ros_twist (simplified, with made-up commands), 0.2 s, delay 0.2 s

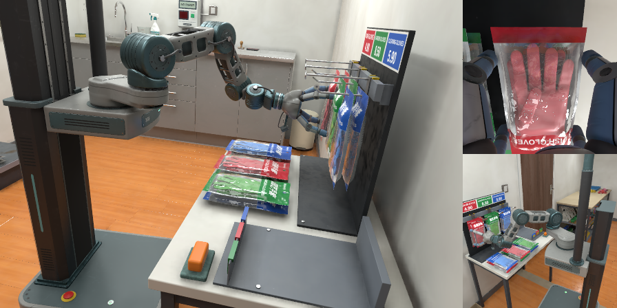R 756 168 212, 99 -11 -7, 13 69 71, 160, tips 0 -91 156, 91 0 156, 0 91 156, -90 0 156. Base. Camera 525 -979 489, -8 92 -38, 99 11 7

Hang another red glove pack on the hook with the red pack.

twist: {linear: {x: -0.007, y: 0.004, z: 0.000}, angular: {x: 0.00, y: 0.00, z: 0.00}}
gripper: {position: 0.160}
thumb: {thumb_x: 0.000, thumb_y: -0.027, thumb_z: -0.005}
index: {index_x: 0.027, index_y: 0.005, index_z: -0.005}
middle: {middle_x: 0.000, middle_y: 0.028, middle_z: -0.006}
ring: {ring_x: -0.028, ring_y: 0.005, ring_z: -0.006}
cmd_vel: {linear: {x: 0.000, y: 0.000}, angular: {z: 0.00}}
